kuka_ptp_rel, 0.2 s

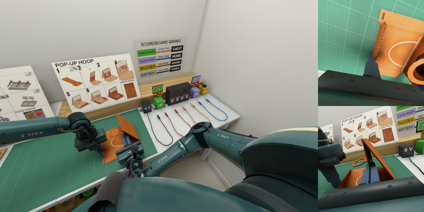R joints 48 14 -108 99 -47 -89 -74, 448 31 77, 99 16 0, 16 -99 0, 2. L joints 93 35 -120 100 -92 62 75, 441 160 36, 0 0 -100, 17 -99 0, 0. Torso joints 431. Base. Camera 105 -29 544, 70 -26 -66, -34 -94 0

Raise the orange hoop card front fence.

R: PTP_REL {A1 -0.15, A2 -0.09, A3 -0.10, A4 -0.36, A5 -0.14, A6 0.06, A7 0.24}
R: GRIP(0.9)
L: PTP_REL {A1 0.51, A2 -0.63, A3 -0.71, A4 -0.32, A5 0.66, A6 -0.42, A7 -0.04}
L: GRIP(0.3)
SET_torso({t1 1.9})
